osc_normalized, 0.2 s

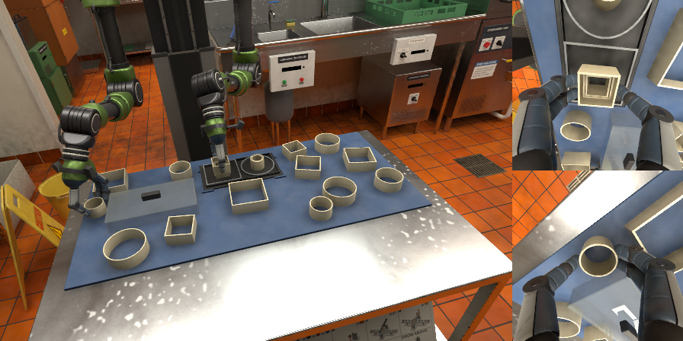R 507 -327 41, 0 0 -100, -87 49 0, 45, tips 0 -31 145, 12 31 146, -12 31 146. L 443 45 61, -2 -1 -100, 100 0 -2, 48, tips 0 33 145, 12 -32 146, -12 -33 147. Base. Camera 1277 -9 626, -79 16 -59, 24 97 -6

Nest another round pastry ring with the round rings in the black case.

[0.000, 0.000, 0.000, 0.000, 0.000, 0.000, 0.52, 0.000, 0.000, 0.000, 0.000, 0.000, 0.000, 0.000, 0.000, 0.000, 0.001, 0.001, -0.043, 0.000, 0.000, 0.000, 0.47, 0.000, 0.000, 0.000, 0.000, 0.000, 0.000, 0.000, 0.000, 0.000, 0.000, 0.000, 0.000]
